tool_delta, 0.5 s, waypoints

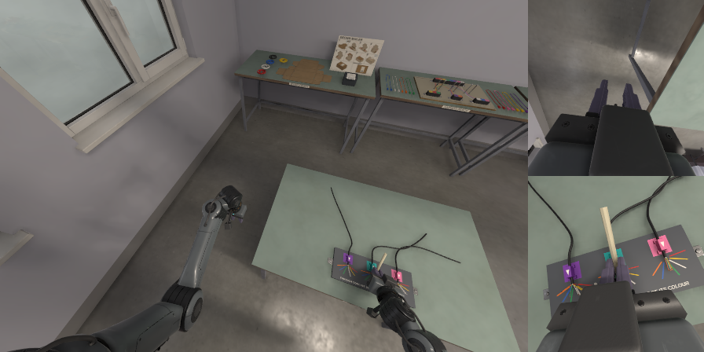R 463 814 102, 32 71 63, 89 -1 -45, 8. L -125 799 330, 0 100 0, 95 0 -32, 30. Base. Camera 866, 0 81 59, 100 0 0

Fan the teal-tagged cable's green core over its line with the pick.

R502491502482500520492 L500498500 B500500500
